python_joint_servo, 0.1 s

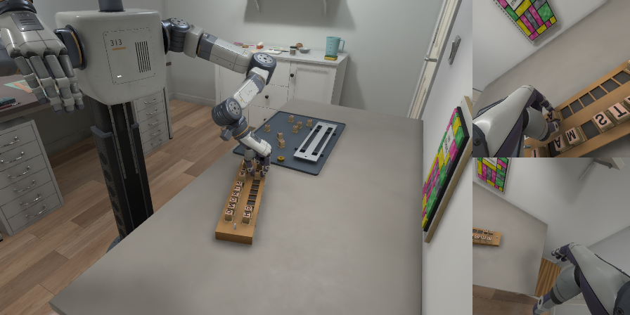R joints 99 74 -63 119 -97 93 -137, 469 -328 1261, 0 0 -100, 100 0 0, 96, tips 15 -12 123, 21 106 124, 4 106 125, -13 107 122, -28 104 102. L joints 68 35 -93 105 33 -92 108, 546 151 906, 0 0 -100, -84 -54 0, 7, tips 16 -32 124, 16 -62 125, 6 -45 62, -10 -43 56, -22 -42 50. Torso joints 771. Base. Camera 1046 -487 1434, -59 63 -50, 73 69 1
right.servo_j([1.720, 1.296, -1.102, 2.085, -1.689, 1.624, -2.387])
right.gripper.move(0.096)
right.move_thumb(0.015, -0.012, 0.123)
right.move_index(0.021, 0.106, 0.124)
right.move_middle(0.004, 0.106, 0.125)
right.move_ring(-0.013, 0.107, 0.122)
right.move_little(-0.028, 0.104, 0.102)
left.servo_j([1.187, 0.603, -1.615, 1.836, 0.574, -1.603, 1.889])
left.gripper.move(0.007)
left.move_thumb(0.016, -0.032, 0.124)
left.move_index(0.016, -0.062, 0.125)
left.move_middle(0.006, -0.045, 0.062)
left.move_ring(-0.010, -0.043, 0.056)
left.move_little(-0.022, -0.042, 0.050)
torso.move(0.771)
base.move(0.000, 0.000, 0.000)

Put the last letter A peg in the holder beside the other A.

left.servo_j([1.186, 0.603, -1.615, 1.835, 0.574, -1.602, 1.889])
left.gripper.move(0.012)
left.move_thumb(0.016, -0.027, 0.124)
left.move_index(0.016, -0.066, 0.125)
left.move_ring(-0.010, -0.042, 0.056)
